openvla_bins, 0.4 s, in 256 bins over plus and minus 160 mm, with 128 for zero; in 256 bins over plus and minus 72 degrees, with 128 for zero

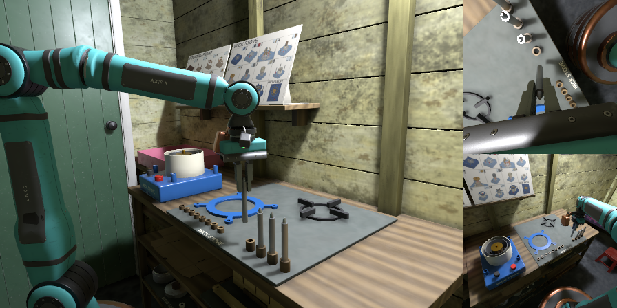R 33 84 771, 4 98 18, -96 8 -25, 13. Camera 391, -4 -98 -18

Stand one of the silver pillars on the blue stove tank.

105 96 194 128 128 128 22
